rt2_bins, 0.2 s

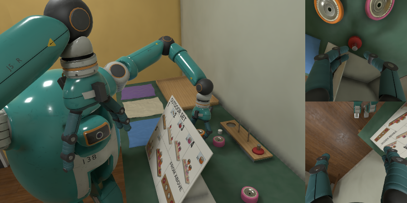R 347 -133 412, 0 1 -100, 0 100 1, 126, tips 0 -75 146, 12 74 147, -12 74 147. L 322 414 75, -3 -18 -98, 97 -26 1, 36, tips 0 27 145, 12 -26 147, -12 -26 146. Base. Camera 663 -354 667, -55 72 -43, 82 57 -9

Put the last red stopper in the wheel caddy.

0 128 128 128 128 128 128 0 128 128 128 128 128 128 128 128 128 128 127 116 128 128 128 195 128 127 128 128 131 128 128 130 128 128 128 128
